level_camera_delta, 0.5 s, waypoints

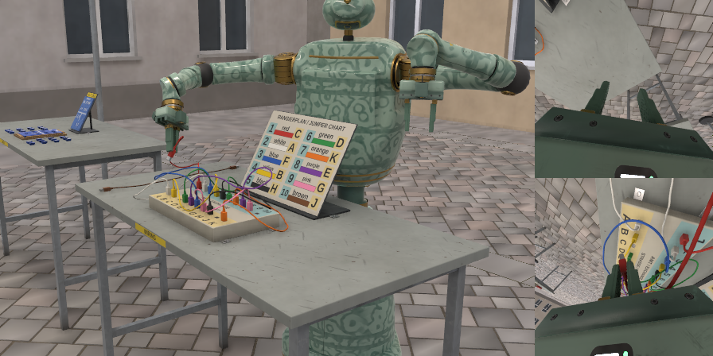R -299 354 1799, 2 87 -49, 50 42 76, 12. L 399 249 1539, -5 99 -16, 97 1 -25, 50. Base. Camera 1395, 0 24 97, 100 1 0

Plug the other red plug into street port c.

R537555464512534444488 L500500500 B500500500
